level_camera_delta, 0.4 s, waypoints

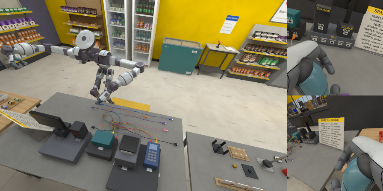R -1286 706 1147, 76 65 7, 9 0 -100, 10, tips 24 36 133, 26 80 135, 9 54 92. L -438 901 854, -71 70 1, 1 0 100, 15, tips 24 -34 134, 26 -83 136, 9 -54 93. Base. Camera 1013, 6 67 74, 100 -9 0

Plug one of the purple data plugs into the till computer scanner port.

R500500500500500500499t500500500i500501500m500500500 L485569501500501501499t500500500m500500500 B500500500
